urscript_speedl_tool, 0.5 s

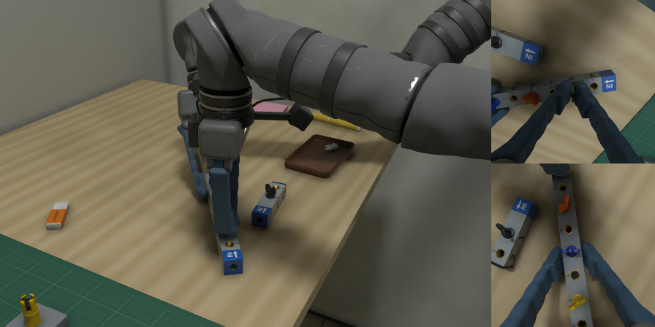R -45 388 665, 9 86 -49, -98 0 -18, 24. L -22 365 537, 0 100 0, -16 0 -99, 5. Camera 1207, 1 46 89, 100 -1 0

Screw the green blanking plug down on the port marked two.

speedl(in_tool([0.000, 0.000, 0.000, 0.00, 0.00, 0.00]), a=5) # right
rq_move(255) # right
speedl(in_tool([0.001, -0.001, -0.002, 0.00, 0.00, 0.00]), a=5) # left
rq_move(198) # left
